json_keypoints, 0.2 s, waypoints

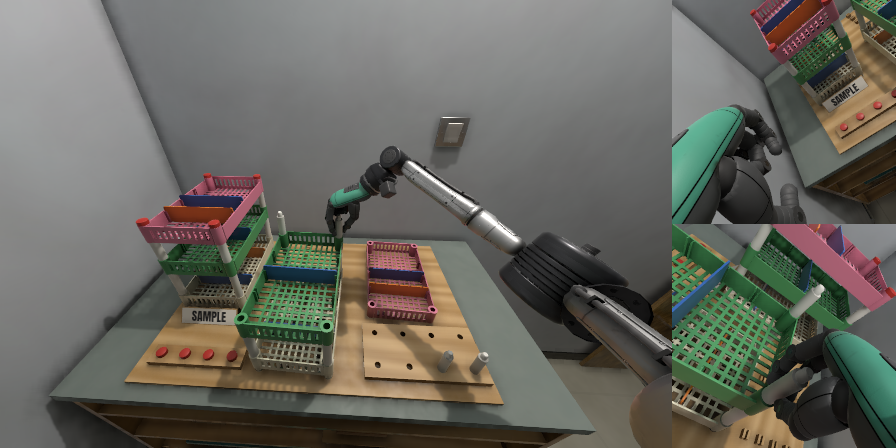R 586 -73 1095, 1 8 -100, 23 97 8, 1, tips 11 41 122, 28 61 125, 5 51 121, -10 43 56, -22 41 51. L 225 446 1242, 0 0 -100, -99 15 0, 19, tips 17 -23 107, 17 -71 107, 7 -44 74, -10 -40 66, -21 -39 60. Base. Camera 98 -9 1442, 83 -9 -56, -10 -99 0
{"right": {"points": [584.5, -82.4, 1214.2, 583.3, -82.5, 1093.8, 588.1, -62.5, 1095.5], "thumb": [10.7, 40.6, 121.8], "index": [27.8, 61.1, 125.3], "middle": [5.3, 51.3, 121.3], "ring": [-9.9, 43.3, 55.7], "little": [-21.7, 41.4, 50.9]}, "left": {"points": [224.7, 445.4, 1362.4, 205.7, 448.5, 1242.4, 243.9, 442.7, 1242.4], "thumb": [16.8, -23.4, 106.6], "index": [16.8, -70.6, 107.4], "middle": [6.5, -43.6, 73.9], "ring": [-10.0, -40.3, 66.0], "little": [-21.4, -39.0, 59.6]}, "base": [0.0, 0.0, 0.000]}

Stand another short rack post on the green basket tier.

{"right": {"points": [585.0, -81.1, 1209.4, 583.4, -81.8, 1089.0, 588.0, -62.4, 1090.5], "thumb": [14.2, 44.1, 120.8], "index": [25.6, 56.2, 123.8], "middle": [5.7, 51.1, 120.8], "ring": [-10.3, 42.9, 55.6], "little": [-21.2, 41.2, 51.2]}, "left": {"points": [226.7, 445.6, 1362.0, 207.4, 448.7, 1242.0, 245.8, 442.8, 1242.0], "thumb": [16.8, -23.3, 106.8], "index": [17.3, -71.0, 107.9], "middle": [6.4, -43.6, 74.5], "ring": [-10.0, -40.0, 66.0], "little": [-21.1, -39.4, 59.6]}, "base": [0.1, 0.0, 0.000]}
